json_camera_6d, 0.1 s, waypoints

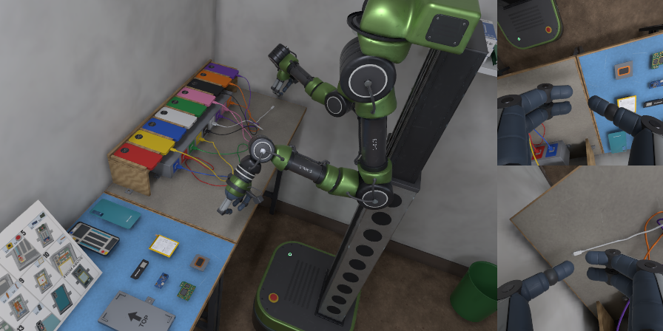R 156 -345 1778, -11 68 73, -72 44 -53, 14, tips 0 -16 130, 12 15 130, -12 15 130. L -48 141 1169, -16 71 69, -66 44 -61, 18, tips 0 18 129, 12 -17 131, -12 -17 131. Base. Camera 1063, 9 -73 -68
{"right": {"position": [0.156, -0.345, 1.778], "rotation": [0.681, 0.585, -0.441, -0.724, 0.445, -0.527], "gripper": 0.014, "thumb": [0.000, -0.016, 0.130], "index": [0.012, 0.015, 0.130], "middle": [-0.012, 0.015, 0.130]}, "left": {"position": [-0.048, 0.141, 1.169], "rotation": [0.730, 0.556, -0.396, -0.663, 0.437, -0.608], "gripper": 0.018, "thumb": [0.000, 0.018, 0.129], "index": [0.012, -0.017, 0.131], "middle": [-0.012, -0.017, 0.131]}, "base": [0.000, 0.000, 0.000]}

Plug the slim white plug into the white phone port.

{"right": {"position": [0.147, -0.342, 1.803], "rotation": [0.457, 0.681, -0.572, -0.885, 0.283, -0.370], "gripper": 0.014, "thumb": [0.000, -0.016, 0.130], "index": [0.012, 0.015, 0.131], "middle": [-0.012, 0.015, 0.130]}, "left": {"position": [-0.048, 0.141, 1.169], "rotation": [0.730, 0.557, -0.396, -0.663, 0.437, -0.608], "gripper": 0.018, "thumb": [0.000, 0.018, 0.129], "index": [0.012, -0.017, 0.131], "middle": [-0.012, -0.018, 0.131]}, "base": [0.000, 0.000, 0.000]}
